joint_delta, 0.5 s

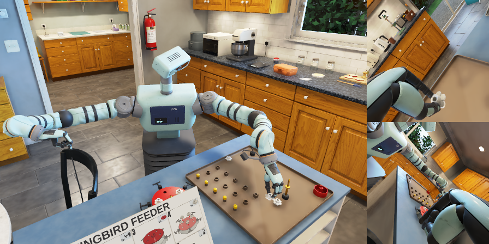R joints 57 83 -15 66 -87 135 56, 481 -411 201, 0 42 -91, -1 91 42, 0, tips 18 37 67, 15 40 105, 5 37 63. L joints 85 61 -51 68 84 -89 70, 713 356 101, 1 1 -100, -94 -34 -1, 5, tips 13 -26 104, 13 -50 106, 5 -37 56. Torso joints 156. Base. Camera 1383 -22 752, -89 8 -45, 9 100 -1

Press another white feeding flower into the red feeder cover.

R499500501500501499500500t501500500i500500500m500500500 L540412474564498443594495t501491497i501509497m500500498 B500500500
